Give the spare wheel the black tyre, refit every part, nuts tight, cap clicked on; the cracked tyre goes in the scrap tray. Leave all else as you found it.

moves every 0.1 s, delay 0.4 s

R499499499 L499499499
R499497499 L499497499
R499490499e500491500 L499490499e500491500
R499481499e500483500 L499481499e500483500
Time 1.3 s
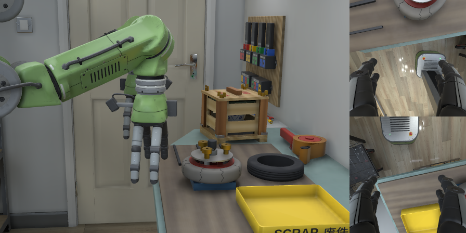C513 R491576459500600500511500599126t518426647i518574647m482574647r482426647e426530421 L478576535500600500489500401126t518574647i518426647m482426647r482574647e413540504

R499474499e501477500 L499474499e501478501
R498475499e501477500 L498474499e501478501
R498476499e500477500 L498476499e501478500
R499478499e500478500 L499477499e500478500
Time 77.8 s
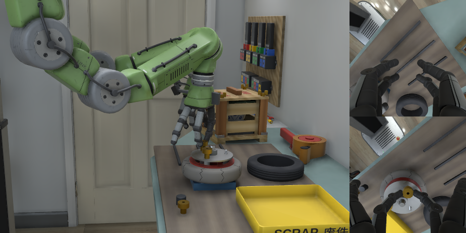C513 R518582532494600503539500592126t519401631i518604628m482518648r482482648e462542487 L520584580499600500564500577039t518528647i518473646m482473647r482527646e446538567

R504499492500437500500
R506500493500437499500e498488499 Le501501500
R507500495500437499500 Le499498499
R507500497500438500500
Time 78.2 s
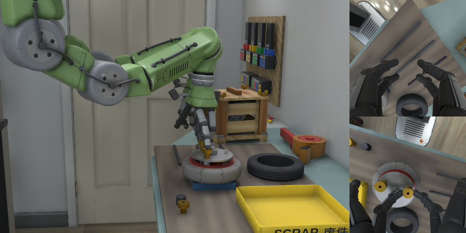C513 R518582529494600497453500588126t519401631i518604628m482518648r482482648e461538487 L520584580499600500564500577039t518528647i518473646m482473647r482527646e446538567

R507500499500438500500
R507500501500438500500
R507499502500437499500
R506499504501437499500
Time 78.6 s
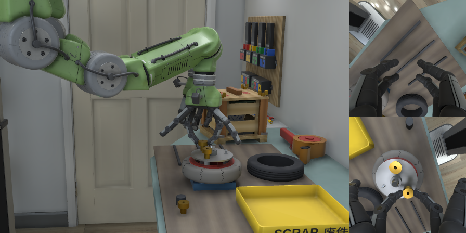C513 R522582526499600493402500518126t519401631i518604628m482518648r482482648e460533486 L520584580499600500564500577039t518528647i518473646m482473647r482527646e446538567

R504500505501438500500
R503500506500438500500
R501500507500437499500
R499499508501437499500
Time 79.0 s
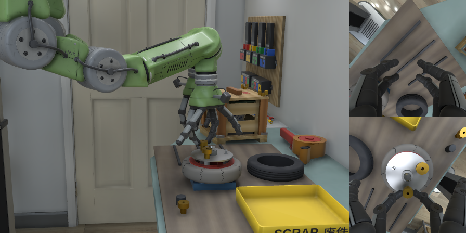C513 R525582527505600494425500434126t519401631i518604628m482518648r482482648e460530486 L520584580499600500564500577039t518528647i518473646m482473647r482527646e446538567

R497499508501438500500
R495500507500438500500
R494500506500441500500
R495500503500462500500
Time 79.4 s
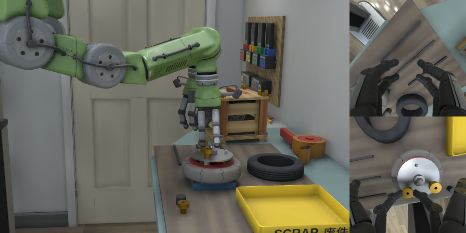C513 R527582531507600500504500400126t519401631i518604628m482518648r482482648e460528486 L520584580499600500564500577039t518528647i518473646m482473647r482527646e446538567

R497499500501485500500
hold
hold
R499500499m500506500r500494500
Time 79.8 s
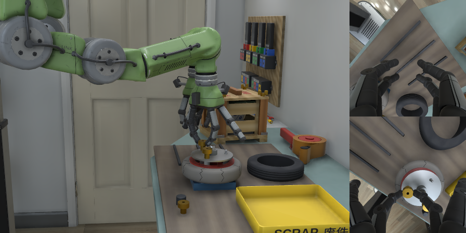C513 R525582534504600505577500437126t519401631i518604628m482518648r482482648e460525486 L520584580499600500564500577039t518528647i518473646m482473647r482527646e446538567

Rm500509500r500491500
hold
Rm500506500
Rm500501499r500500499
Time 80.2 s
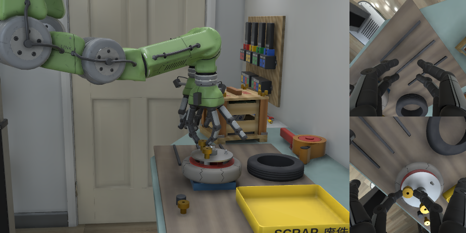C513 R525582534504600506581500441126t519401631i518604628m482518648r482482648e459525485 L520584580499600500564500577039t518528647i518473646m482473647r482527646e446538567

Rm500500499r500502499
Rm500498500
Rr500502500
Rm500499500r500501500
hold
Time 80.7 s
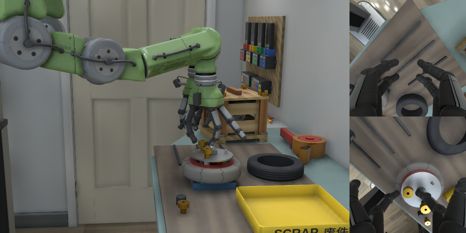C513 R525582534504600506581500441126t519401631i518604628m482525647r482474648e459525485 L520584580499600500564500577039t518528647i518473646m482473647r482527646e446538567

Rm500501500
Rm500501500
R500499499500504500500
R502498496500525500500
R503497494500547500500
R503498492499560500500m500502500
R502498491499562500500
R500499490500563500500
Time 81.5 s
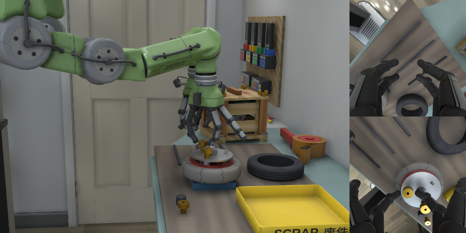C513 R525582534504600506579500439126t519401631i518604628m482524647r482476647e460525485 L520584580499600500564500577039t518528647i518473646m482473647r482527646e446538567

R498500490500563500500
R496499491500562500500e501503501
R494499492499562500500e501503501
R492500493499562500500e501503501
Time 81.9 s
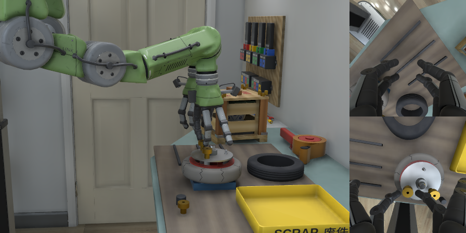C513 R526581531507600501516500401126t519401631i518604628m482525647r482476647e460527486 L520584580499600500564500577039t518528647i518473646m482473647r482527646e446538567

R492500495500562500500 Le501499500
R491498497500563500500
R490499499500563500500
R491500501500562500500
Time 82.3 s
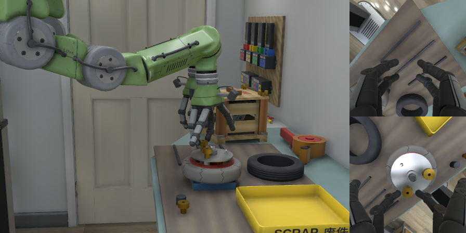C513 R525581527505600495432500426126t519401631i518604628m482525647r482476647e460529486 L520584580500600500564500577039t518528647i518473646m482473647r482527646e446538567

R491500502500562501500
R492499504500563501500
R493500505500562501500
R495499507500562500500
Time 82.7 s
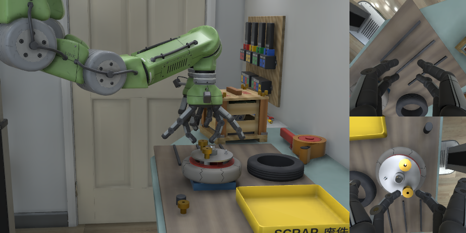C513 R522581526500600493400500507126t519401631i518604628m482525647r482476647e460532486 L520584580499600500564500577039t518528647i518473646m482473647r482527646e446537567

R496500507500562500500
R498499508500562500500
R500499508500563501500
R502499507500563501500
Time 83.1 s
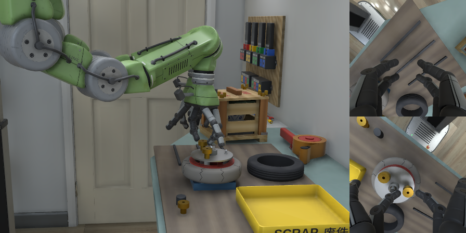C513 R519581528494600496443500582126t519401631i518604628m482525647r482476647e461536486 L520584580499600500564500577039t518528647i518473646m482473647r482527646e446538567

R504500506500563500500
R505501505500562500500
R505502504500558500500
R503501502500538500500
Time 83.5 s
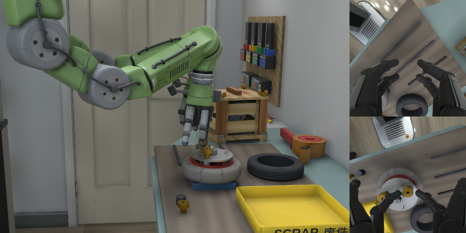C513 R518581532494600502528500596126t519401631i518604628m482525647r482476647e462540487 L520584580499600500564500577039t518528647i518473646m482473647r482527646e446538567

R501500500
hold
hold
Rm500491500r500509500
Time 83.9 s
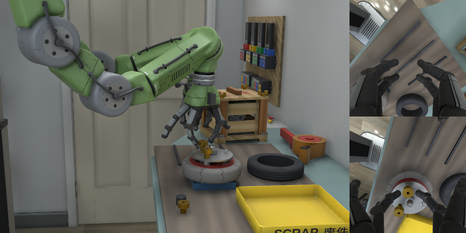C513 R520582535497600506592501539126t519401631i518604628m482525647r482476647e463544488 L520584580499600500564500577039t518528647i518473646m482473647r482527646e446538567

hold
Rm500491500
Rm500493499r500507498
Rm500489498r500511497
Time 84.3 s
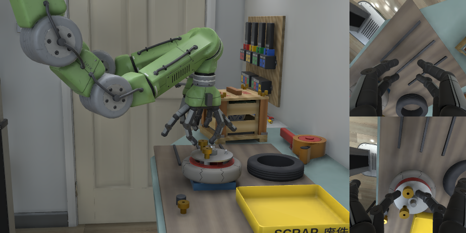C513 R521582535498600506596500527126t519401631i518604628m482525647r482476647e463545488 L520584580499600500564500577039t518528647i518473646m482473647r482527646e446538567

Rm500487497r500514495
Rm500486496r500514495
Rm500485495
Rr500514495
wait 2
R496499498500476500500
R493499496501451500500
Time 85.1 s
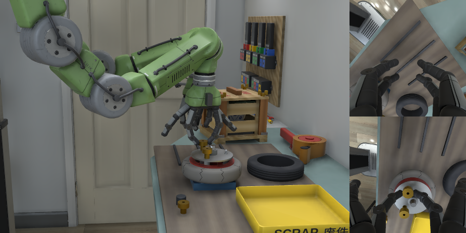C513 R521582535498600506596500527126t519401631i518604628m482518648r482482648e463545488 L520584580499600500564500577039t518528647i518473646m482473647r482527646e446538567

R492500493501438500500
R493500492500437500500
R495500491500437499500
R497499490500437500500
R499499490500437500500
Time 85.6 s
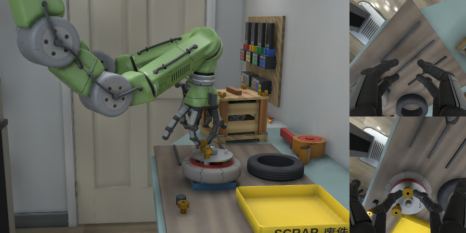C513 R519582534495600505575500566126t519401631i518604628m482518648r482481648e463544488 L520584580499600500564500577039t518528647i518473646m482473647r482527646e446538567

R501500490500437500500
R502500491500438500500
R504500492500438500500
R506499493500438500500
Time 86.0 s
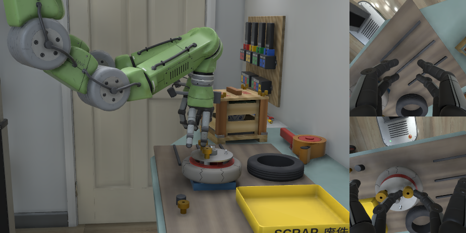C513 R518582530493600500495500600126t519401631i518604628m482518648r482482648e462540487 L520584580499600500564500577039t518528647i518473646m482473647r482527646e446538567

R507500495500437499500
R507500497500437499500
R508499498500438499500
R508499500500438500500
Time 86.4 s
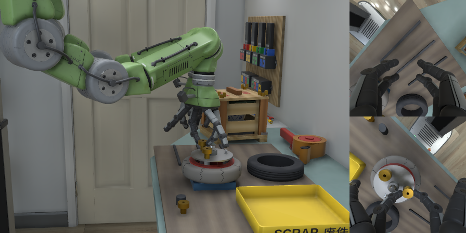C513 R520582527496600495419500559126t519401631i518604628m482518648r482482648e461536487 L520584580499600500564500577039t518528647i518473646m482473647r482527646e446538567

R507499502500438500500
R506500504500437499500
R505500506501437499500
R503499507501437500500
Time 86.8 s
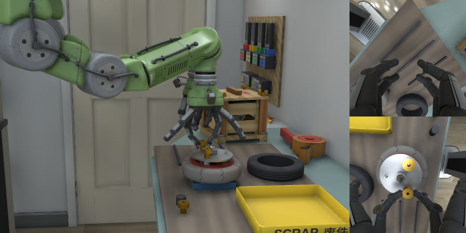C513 R523582526502600493403500474126t519401631i518604628m482518648r482481648e460533486 L520584580499600500564500577039t518528647i518473646m482473647r482527646e446538567

R501499507500438500500
R499500507500438499500
R497499508501438499500
R495499507501437500500
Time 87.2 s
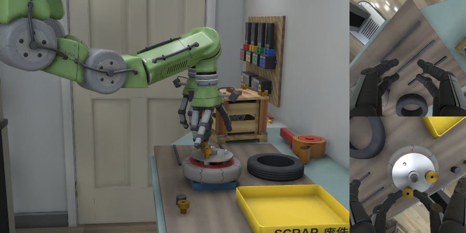C513 R526582529506600497460500408126t519401631i518604628m482518648r482481648e460531486 L520584580499600500564500577039t518528647i518473646m482473647r482527646e446538567

R494500506501441500500
R496500503500462500500e500487500 Le501501500
R497499501500485500500
hold
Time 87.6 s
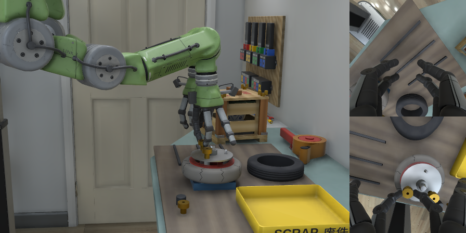C513 R526582533506600503547500412126t519401631i518604628m482518648r482481648e460529486 L520584580499600500564500577039t518528647i518473646m482473647r482527646e446538567

hold
R499499499m500506500r500494500
Rm500509500r500491500
hold
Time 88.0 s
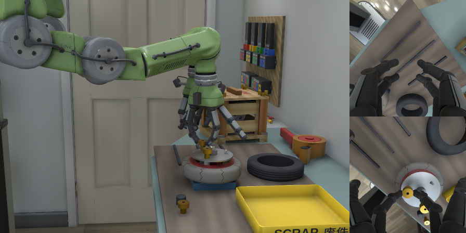C513 R525582534504600505581500441126t519401631i518604628m482518648r482481648e460524486 L520584580499600500564500577039t518528647i518473646m482473647r482527646e446538567

Rm500506500
Rm500501499r500500499
Rm500499499r500502500
Rm500498499r500503500
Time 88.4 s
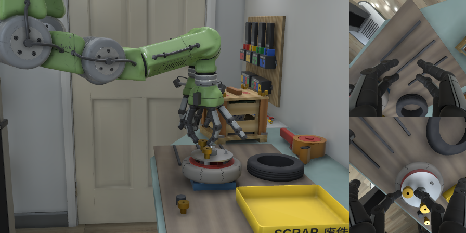C513 R525582534504600505581500441126t519401631i518604628m482523648r482476648e459525486 L520584580499600500564500577039t518528647i518473646m482473647r482527646e446538567

Rr500502500
Rm500499500
Rm500501500
Rm500501500
hold
R500500499500504500500
R502498496500525500500
R503497494500548500500
R503498491500560500500r500500499
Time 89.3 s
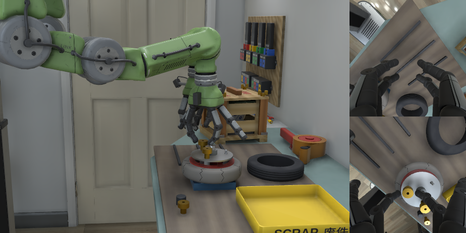C513 R525582534504600505581500441126t519401631i518604628m482524647r482476647e459525486 L520584580499600500564500577039t518528647i518473646m482473647r482527646e446538567

R502499491500562500500
R500499490500562500500
R498499491500562500500
R496499491500563500500
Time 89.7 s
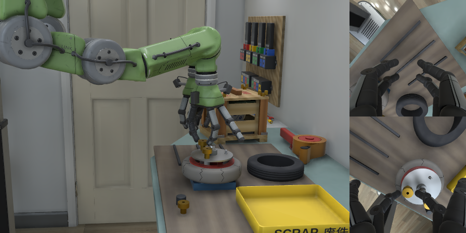C513 R526582533506600504556500417126t519401631i518604628m482524647r482476647e460526486 L520584580499600500564500577039t518528647i518473646m482473647r482527646e446538567

R495500492499563500500
R493500493499562500500
R491500495500562500500
R491499497500562500500
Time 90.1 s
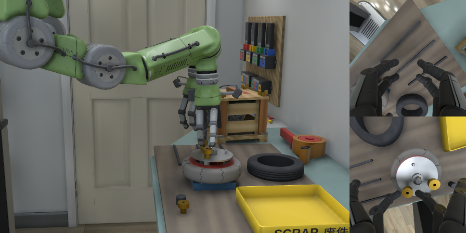C513 R526581529507600498471500404126t519401631i518604628m482524647r482476646e460529486 L520584580499600500564500577039t518528647i518473646m482473647r482527646e446538567

R491499498500563500500
R491499500500563501500
R490500502500562501500
R492499504500562500500
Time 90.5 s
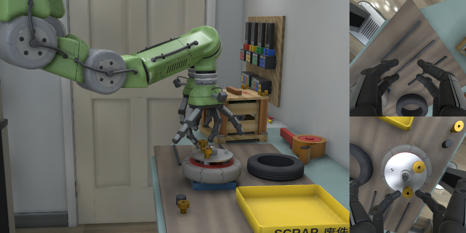C513 R524582527503600494407500463126t519401631i518604628m482524647r482476646e460531486 L520584580499600500564500577039t518528647i518473646m482473647r482527646e446538567

R493500505499562500500
R495499507500562501500
R496499508500563501500
R498499508500562500500e503506501
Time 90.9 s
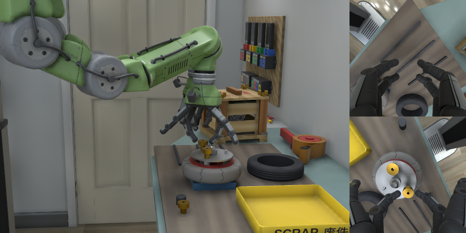C513 R520581527497600494413500550126t519401631i518604628m482524647r482476646e461534486 L520584580499600500564500577039t518528647i518473646m482473647r482527646e446538567

R500500508500562500500e502506501
R502500507500562500500 Le500496500
R503499506500563500500
R505499505500563500500
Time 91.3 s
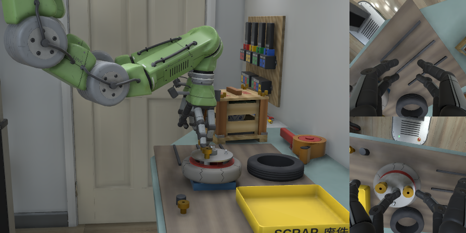C513 R518581530493600499484500599126t519401631i518604628m482524647r482476646e462538487 L520584580499600500564500577039t518528647i518473646m482473647r482527646e446538567

R506502504500558500500
R504502502500537500500
R501501500501515499500
hold
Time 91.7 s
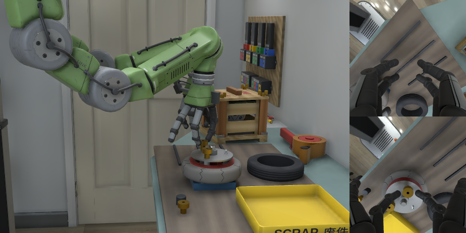C513 R519582533495600504567500574126t519401631i518604628m482524647r482476646e462542488 L520584580499600500564500577039t518528647i518473646m482473647r482527646e446537567

hold
Rm500491500r500508501
R499499499
Rm500492500r500508500
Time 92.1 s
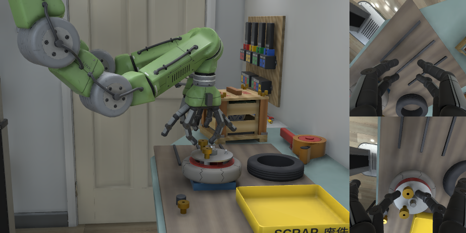C513 R521582535498600507596500527126t519401631i518604628m482524647r482476646e463544488 L520584580499600500564500577039t518528647i518473646m482473647r482527646e446537567

Rm500492499r500508499
Rm500489498r500511498
Rm500488497
Rm500487496
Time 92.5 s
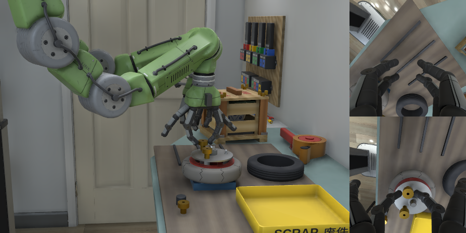C513 R521582535499600507596499527126t519401631i518604628m482520647r482480647e462544488 L520584580499600500564500577039t518528647i518473646m482473647r482527646e446537567

Rm500485495
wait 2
R495500498500475500500
R492500496500450500500
R492500494500438500500
R493500492500438500500
R495500491500437500500
